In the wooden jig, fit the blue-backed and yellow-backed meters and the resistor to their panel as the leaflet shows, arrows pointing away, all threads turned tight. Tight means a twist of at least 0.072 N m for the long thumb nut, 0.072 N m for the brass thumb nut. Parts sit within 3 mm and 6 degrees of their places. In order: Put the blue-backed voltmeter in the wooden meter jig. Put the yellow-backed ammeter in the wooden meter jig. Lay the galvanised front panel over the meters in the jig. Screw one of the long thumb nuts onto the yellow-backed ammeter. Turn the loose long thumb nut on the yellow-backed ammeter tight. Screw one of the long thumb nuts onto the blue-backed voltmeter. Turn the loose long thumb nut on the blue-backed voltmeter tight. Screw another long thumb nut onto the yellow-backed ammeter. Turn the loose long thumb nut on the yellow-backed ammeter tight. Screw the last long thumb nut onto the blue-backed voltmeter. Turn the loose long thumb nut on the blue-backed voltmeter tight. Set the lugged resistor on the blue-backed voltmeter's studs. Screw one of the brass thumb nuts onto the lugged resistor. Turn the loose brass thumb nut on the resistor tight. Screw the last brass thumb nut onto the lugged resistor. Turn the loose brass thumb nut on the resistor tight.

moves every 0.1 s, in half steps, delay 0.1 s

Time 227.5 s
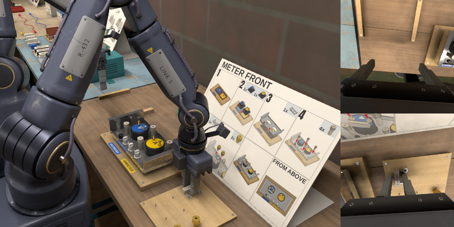C530 R513650410500600500550500413019e473524411 L436619510500600500553500415110e375513493

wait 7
R498502499
hold
hold
R498484499
R498464499
R500430500e445468489
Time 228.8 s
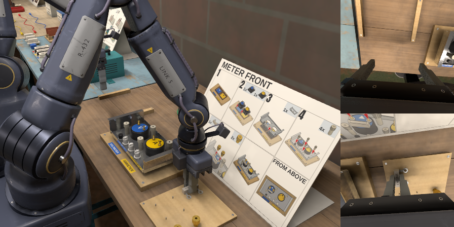C530 R513649410500600500550500413011e472524411 L436619510500600500553500415110e375513493

R496406502500498500500
R482404522500482500500
R465422544500462500500
R448454569498442499500
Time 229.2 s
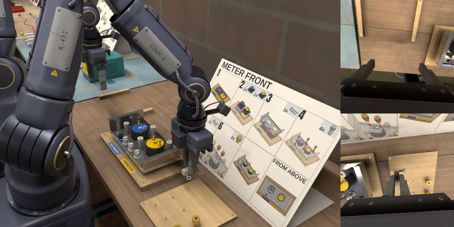C530 R512633412500600501554501416011e459516406 L436619510500600500553500415110e375513493

R435482584498428499500e458490498
R428498594500420500500e467496509
R428500594502420501500
R430500590500422500500
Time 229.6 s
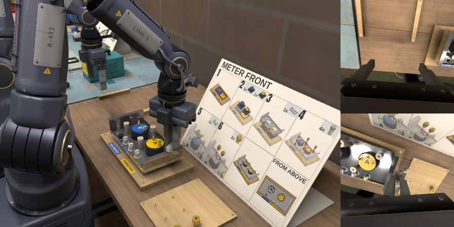C530 R499627428501600500586499450011e449513404 L436619510500600500553500415110e375513493

R428498594500420500500
R429498592500420500500
R430498590502422501500e488508528
R433502587502426501500
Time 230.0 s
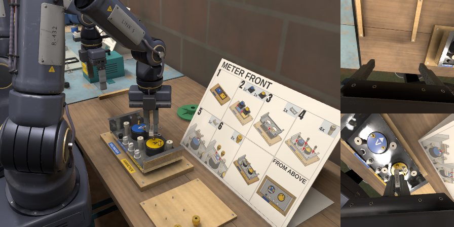C530 R485627448501600499600499504011e445514408 L436619510500600500553500415110e375513493

R436508582502430501500
R457520555502452501500
R478528528502476501500
R493520507500492500500
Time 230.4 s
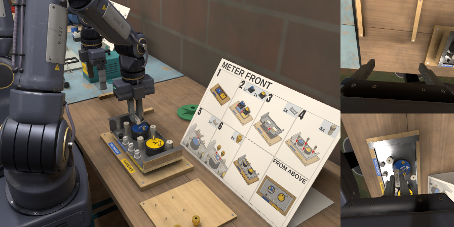C530 R473629464500600500587500549011e444516415 L436619510500600500553500415110e375513493

hold
hold
hold
hold
hold
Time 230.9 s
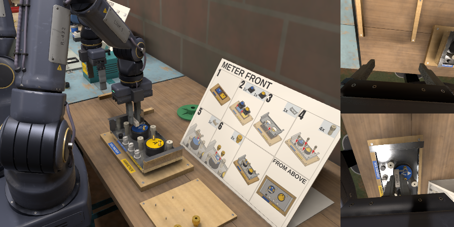C530 R472632465500600500585500552011e444517417 L436619510500600500553500415110e375513493

hold
R502498497
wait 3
R498500499
R498502499
R498506499
